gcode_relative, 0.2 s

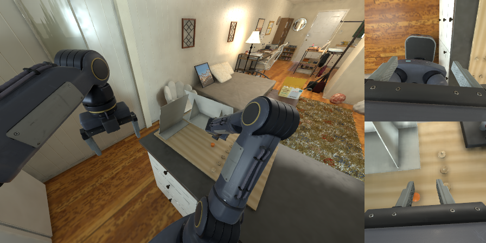R 336 -594 135, 11 -64 -76, -98 -17 0, 44. L 374 -52 407, 0 0 -100, 0 -100 0, 110. Base. Camera 41 -54 700, 62 -47 -62, -60 -80 0

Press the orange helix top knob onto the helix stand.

T1 G91 G1 X19.7 Y21.0 Z-30.4
